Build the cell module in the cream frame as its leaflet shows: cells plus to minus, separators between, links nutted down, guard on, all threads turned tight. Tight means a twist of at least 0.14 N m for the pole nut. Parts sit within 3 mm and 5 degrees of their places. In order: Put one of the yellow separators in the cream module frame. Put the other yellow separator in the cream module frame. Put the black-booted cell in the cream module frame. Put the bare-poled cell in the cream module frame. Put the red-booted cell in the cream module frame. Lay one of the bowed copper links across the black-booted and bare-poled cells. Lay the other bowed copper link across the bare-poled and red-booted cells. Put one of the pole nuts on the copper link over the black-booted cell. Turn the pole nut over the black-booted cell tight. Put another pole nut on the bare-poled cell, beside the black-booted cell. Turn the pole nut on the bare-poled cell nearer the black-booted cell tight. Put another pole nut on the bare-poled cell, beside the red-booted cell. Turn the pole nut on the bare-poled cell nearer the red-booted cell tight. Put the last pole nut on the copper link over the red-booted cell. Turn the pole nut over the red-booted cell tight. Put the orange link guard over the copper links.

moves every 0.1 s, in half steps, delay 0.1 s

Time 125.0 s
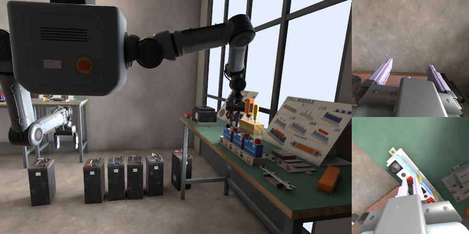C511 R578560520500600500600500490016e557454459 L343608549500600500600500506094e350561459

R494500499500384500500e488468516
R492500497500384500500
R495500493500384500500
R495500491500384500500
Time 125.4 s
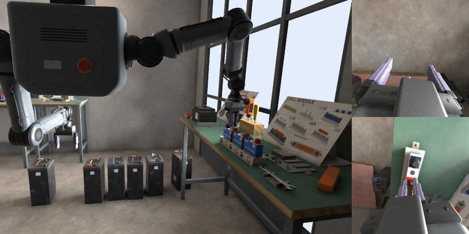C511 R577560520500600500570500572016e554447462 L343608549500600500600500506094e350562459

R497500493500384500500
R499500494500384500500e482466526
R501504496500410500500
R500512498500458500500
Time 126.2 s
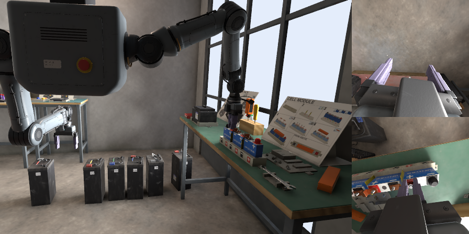C511 R576563518500600500480500598016e551441467 L343608549500600500600500506094e350561459

hold
hold
hold
hold
R500500502500526500500
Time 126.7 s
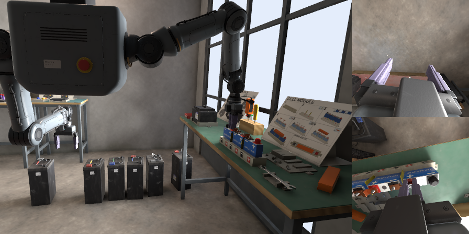C511 R576562518500600500480500598012e551441467 L343608549500600500600500506094e350561459

R499500504500574500500
R501500506500606500500
R503500507500614500500
R505500507500616500500
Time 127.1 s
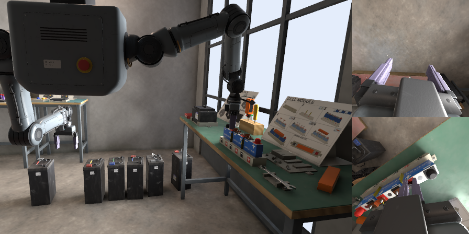C511 R576563519500600499539500592012e554448463 L343608549500600500600500506094e350561459

R505500507500616500500
R505500507500616500500e510526489
R507500505500616498500
R508500501500616498500
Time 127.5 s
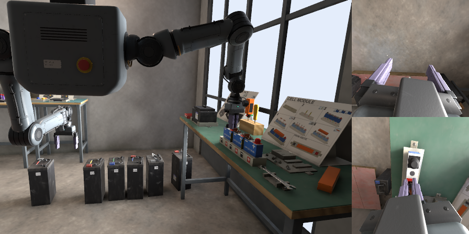C511 R578563520500600499596500527012e557454460 L343608549500600500600500506094e350561459

R508500499500616500500
R508500499500616500500
R507500497500616498500
R507500495500616498500
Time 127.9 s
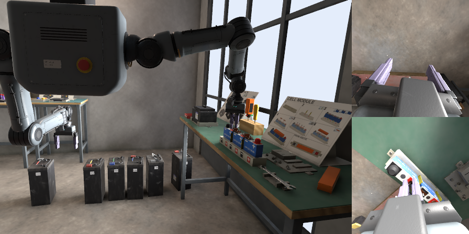C511 R579563520500600500581500441012e558459458 L343608549500600500600500506094e350561459

R505500495500616500500
R505500495500588500500
R503500496500542500500
hold
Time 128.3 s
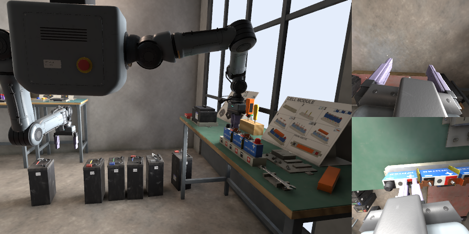C511 R580563519500600500522500402012e559460456 L343608549500600500600500506094e350561459

hold
hold
R502500500498500498510
R502500500498500498504
R502496500500500500500
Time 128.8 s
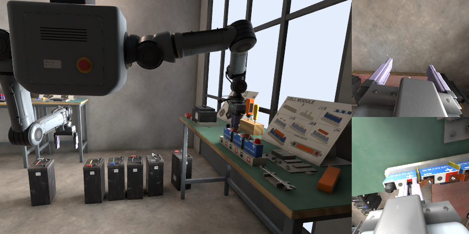C511 R580563519500600500520500402012e559461456 L343608549500600500600500506094e350561459

R502486498
R500482502500474500500
R497490504500430500500
R495498505500402500500
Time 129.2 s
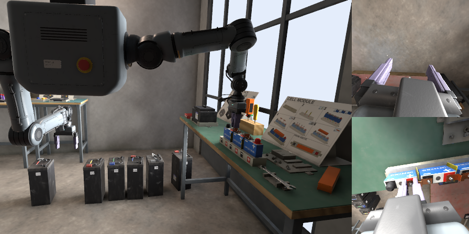C511 R580560519500600500535500406016e558459456 L344608549500600500600500506094e350561459

R495500505500392500500
R495500505500392500500e494480513
R493500503500392500500
R492500501500392500500
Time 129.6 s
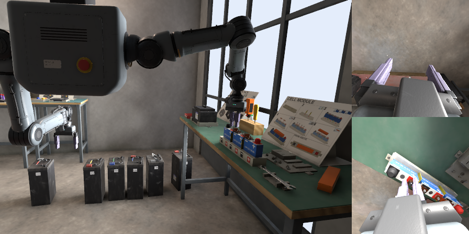C511 R579560520500600500592500462016e557455459 L343608549500600500600500506094e350561459

R492500501500392500500
R494500499500392500500
R494500499500392500500
R496504497500416500500
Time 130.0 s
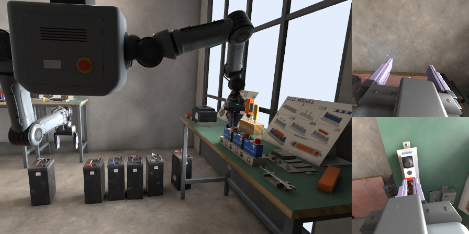C511 R577560520500600500590500543016e555450461 L343608549500600500600500506094e350561459

R498514498500460500500
R498516498
R500508500
R500502500500502500484
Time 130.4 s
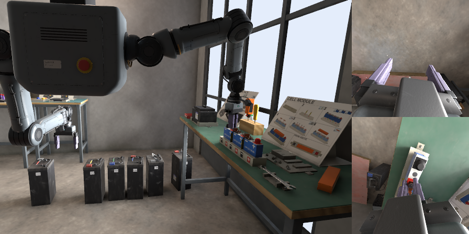C511 R577563520500600500575500567016e555450462 L343608549500600500600500506094e350561459

R500500500
hold
hold
hold
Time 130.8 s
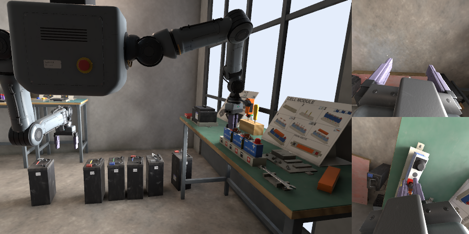C511 R577563520500600500575500566012e555450462 L343608549500600500600500506094e350561459

hold
R502500500500522500500
R504500503500560500500
R506500503500586500500e507520495
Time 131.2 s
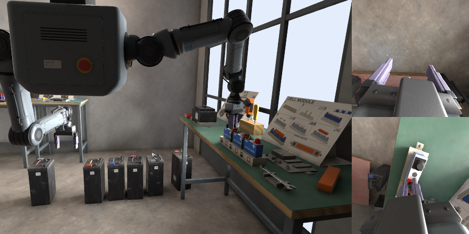C511 R577563520500600500583500556012e556452461 L343608549500600500600500506094e350561459

R508500501500594500500
R506500501500596500500
R506500499500598500500
R506500499500576500500
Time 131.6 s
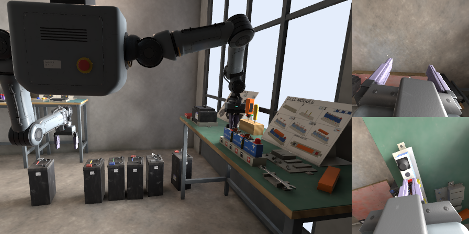C511 R578563521500600500599500488012e557456459 L343608549500600500600500506094e350561459

R502500500500536500500
hold
R500500500
R500500500500502500500
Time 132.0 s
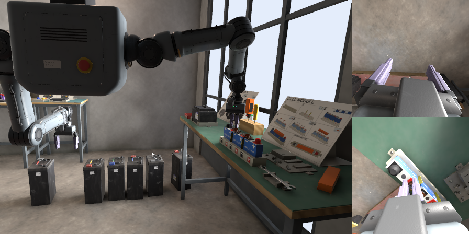C511 R579563520500600500593500464013e558457459 L343608549500600500600500506094e350561459

R500500500500502500510
R500500500500502500503
hold
hold
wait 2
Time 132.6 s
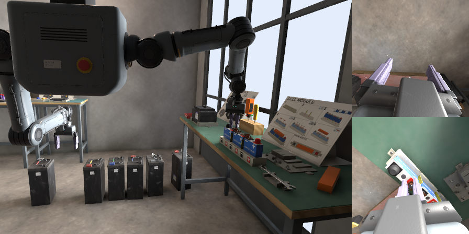C511 R579563520500600500593500463016e558457459 L343608549500600500600500506094e350561459

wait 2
R500490500
R502476498500496500500
R512458488500482500500
R524452475500464500506
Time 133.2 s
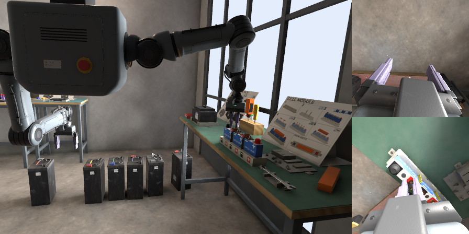C511 R579559520500600500594500466016e557453457 L343608549500600500600500506094e350561459

R536478461500446500500
R541510451500434500500
R544524450500430500500
R546528450500428500500
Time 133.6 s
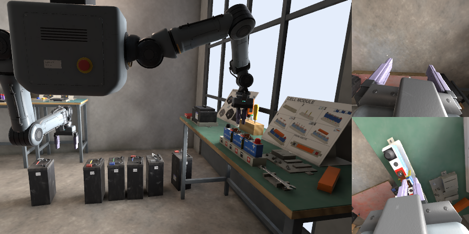C511 R587556511500600500600500509022e555447455 L343608549500600500600500506094e350561459

R546528450500428500500e495488509
R546528448500428500500
R546528448500428500500
R544528450500430500500
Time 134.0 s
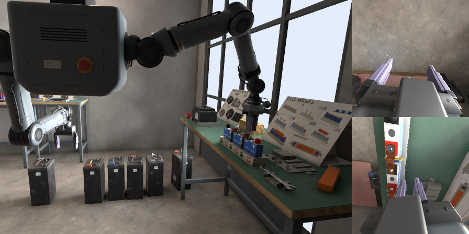C511 R597563499500600499579501561022e554446457 L343608549500600500600500506094e350561459

R544528450500430498500
R544528450502428498500
R544528450500428500500
R546528450500430500500
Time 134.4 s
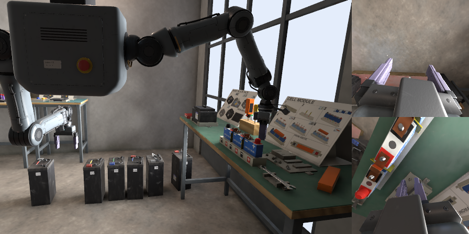C511 R607569488500600500536500593022e555449460 L343608549500600500600500506094e350561459

R543528452500430500500
R541530453500434500500
R529532466500454500500
R515532482500476498500
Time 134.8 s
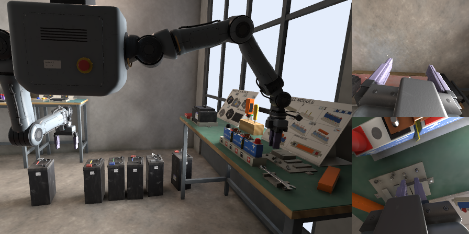C511 R617576477499600499486501599022e557456462 L343608549500600500600500506094e350561459

R507520495500490498500
hold
R500500500
hold
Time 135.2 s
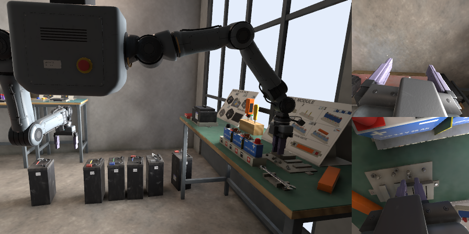C511 R618579476500600499478501598022e558458462 L343608549500600500600500506094e350561459

R498502500500500500494
R500506500
R500510500502500500500
R500514500
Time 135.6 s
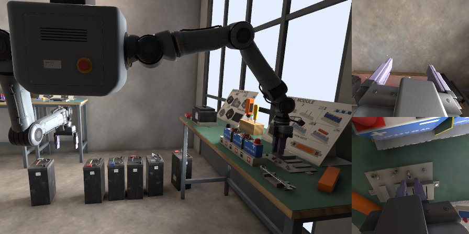C511 R618580476500600500478500598017e558459462 L343608549500600500600500506094e350561459

R500516500
R500516500
R500516500
R500516500
